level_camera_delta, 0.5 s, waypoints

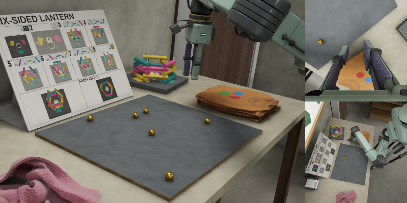R 146 290 1125, -1 100 1, -23 -1 97, 32. Base. Camera 415, 3 33 94, 100 -8 0

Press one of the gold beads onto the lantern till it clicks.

R536528394499492499500
